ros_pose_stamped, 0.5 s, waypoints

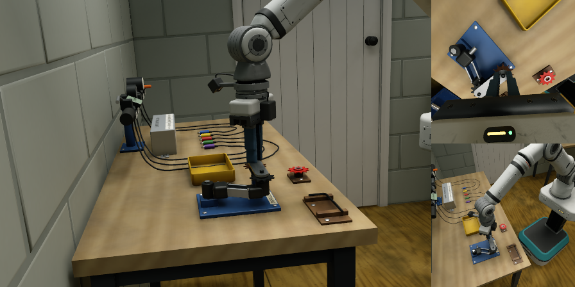R 700 0 86, 1 0 -100, -79 -61 -1, 14. Camera 1099 828 352, -35 -91 -25, -93 37 -7
pose: {position: {x: 0.7000, y: 0.0000, z: 0.0865}, orientation: {x: -0.897, y: 0.441, z: -0.004, w: 0.003}}
gripper: {position: 0.0137}

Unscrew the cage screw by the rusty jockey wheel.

pose: {position: {x: 0.6996, y: 0.0003, z: 0.0865}, orientation: {x: -0.534, y: 0.846, z: 0.000, w: 0.002}}
